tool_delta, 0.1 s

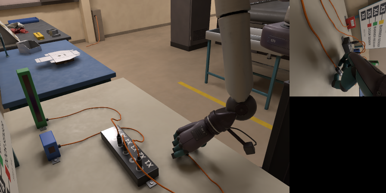R 91 502 535, -27 84 47, -87 0 -50, 14, tips 17 26 106, 17 68 107, 7 43 75, -10 40 66, -22 39 59. Base. Camera 501, -3 48 88, 100 6 0

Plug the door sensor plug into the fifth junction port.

R501499501500500500494t500504500i500495500m500500500l500500500
